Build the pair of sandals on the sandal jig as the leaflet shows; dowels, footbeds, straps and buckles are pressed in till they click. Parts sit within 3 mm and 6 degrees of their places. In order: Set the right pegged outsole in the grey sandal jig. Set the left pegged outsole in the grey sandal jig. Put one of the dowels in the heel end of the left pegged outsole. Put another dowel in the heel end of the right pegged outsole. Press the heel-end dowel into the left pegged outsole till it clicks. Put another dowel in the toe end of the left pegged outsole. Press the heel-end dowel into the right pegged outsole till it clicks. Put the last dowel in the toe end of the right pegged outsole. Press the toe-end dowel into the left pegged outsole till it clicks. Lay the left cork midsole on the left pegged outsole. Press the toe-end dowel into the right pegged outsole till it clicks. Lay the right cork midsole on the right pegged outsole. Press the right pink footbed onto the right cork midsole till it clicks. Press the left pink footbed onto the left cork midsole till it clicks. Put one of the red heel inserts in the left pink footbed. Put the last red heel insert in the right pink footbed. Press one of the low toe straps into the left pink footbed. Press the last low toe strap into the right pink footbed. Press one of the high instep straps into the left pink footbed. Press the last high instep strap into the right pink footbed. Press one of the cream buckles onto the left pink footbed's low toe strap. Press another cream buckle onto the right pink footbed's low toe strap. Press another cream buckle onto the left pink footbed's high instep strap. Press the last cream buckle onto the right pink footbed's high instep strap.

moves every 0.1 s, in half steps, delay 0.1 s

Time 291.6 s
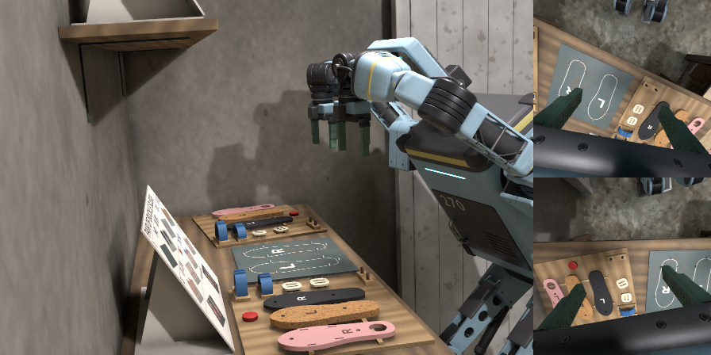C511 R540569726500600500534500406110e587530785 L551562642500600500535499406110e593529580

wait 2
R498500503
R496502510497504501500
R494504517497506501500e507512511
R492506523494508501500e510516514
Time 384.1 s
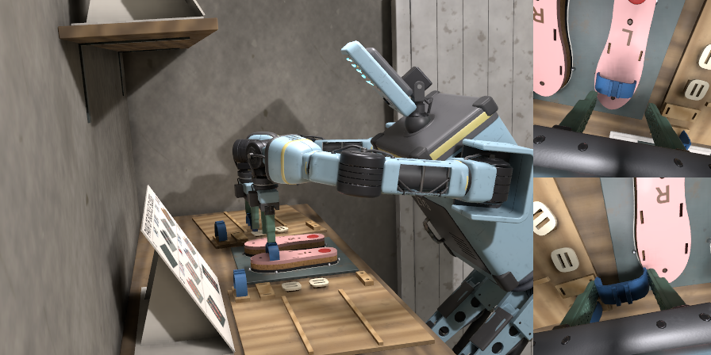C511 R483618686499600501521501402069e524576749 L493611632500600500515500401070e547562575

R533502433500508500500 L458502405
R531504437500506500500 L458512405e507508474
R519510458500504500500 L457516407e507506481
R510514480 L458516409e506506487
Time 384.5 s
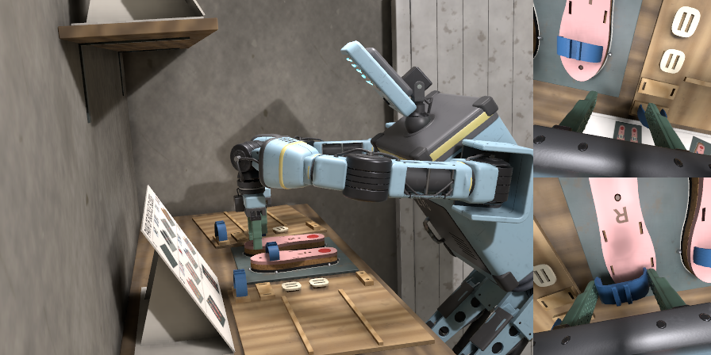C511 R489619674499600501517501401069e523576742 L485611614500600500515500401070e548563570

R503510495 L464518418
L471516437
L483520463
L492520486
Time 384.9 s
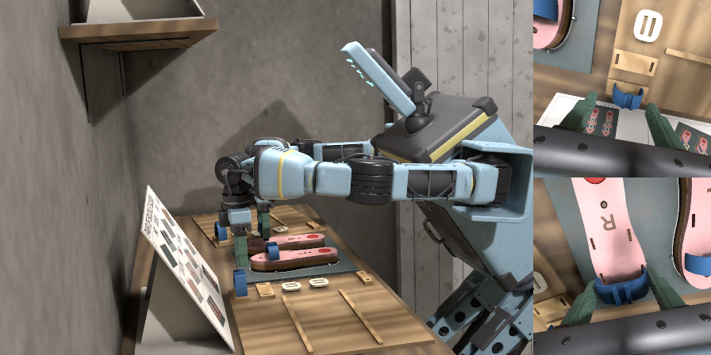C511 R490621671499600501516501401069e522578740 L477615597501600500515500401070e549565569

L498514496
hold
hold
hold
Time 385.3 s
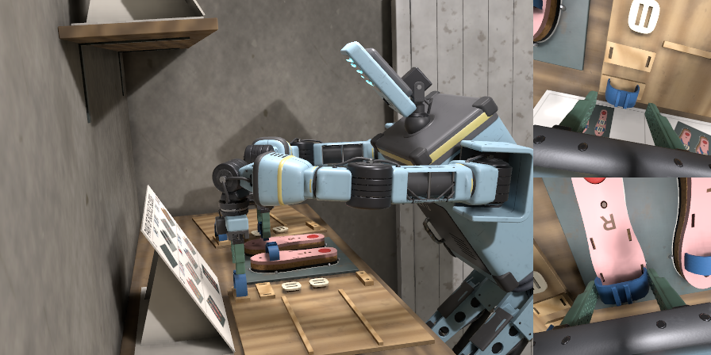C511 R490621671499600501516501401069e522578740 L476618595500600500515500401070e548567568

R500506500 L500510500
R500514500 L500522500
R500516500 L502532501
R500514500 L500536500
R502512501 L500540500
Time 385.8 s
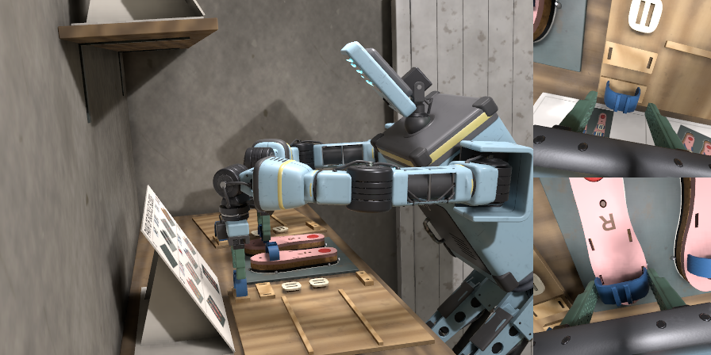C511 R490623671499600501516501401069e522579740 L476623595500600500515500401070e548570568

R500512500 L500538500
R500512500 L500534500
R500512500 L500526500
R500508500
